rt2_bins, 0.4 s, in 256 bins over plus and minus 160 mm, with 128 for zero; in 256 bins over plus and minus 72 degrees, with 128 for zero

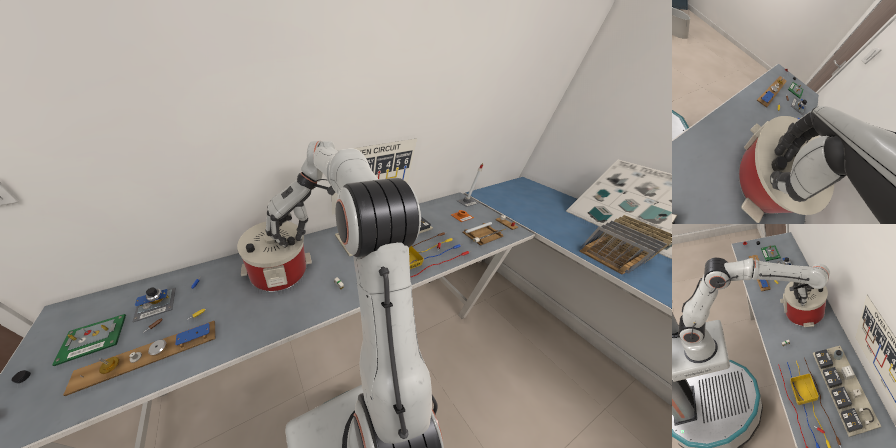R 611 45 176, -2 0 -100, -3 100 0, 28, tips 21 41 177, 34 91 178, 9 91 178, -15 60 80, -31 59 73. Camera 22 123 682, 73 -30 -61, -38 -92 0

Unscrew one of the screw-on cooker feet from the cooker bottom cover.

0 127 128 128 127 128 72 193 128 128 128 128 128 128 128 128 128 128 126 135 128 127 133
